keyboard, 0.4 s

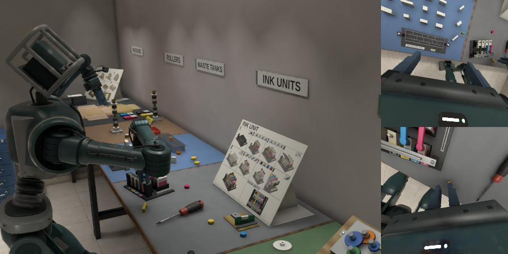R -200 604 1453, 0 100 1, 94 1 -35, 17. L -426 384 1885, 36 93 -2, 37 -16 -91, 110. Base. Camera 703, -1 27 96, 100 4 0

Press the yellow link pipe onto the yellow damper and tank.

R> f36 s44 q16 z7
